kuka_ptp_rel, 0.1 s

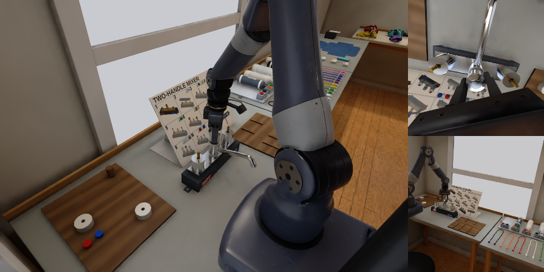R joints 28 35 105 0 40 -56, 396 -177 153, 0 0 -100, -48 88 0, 40. Torso joints 584. Base. Camera 56 388 655, 45 -65 -61, -81 -59 3

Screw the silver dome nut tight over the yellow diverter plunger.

PTP_REL {A1 0.04, A2 0.23, A3 0.05, A4 0.00, A5 -0.28, A6 -0.04}
GRIP(29.8)
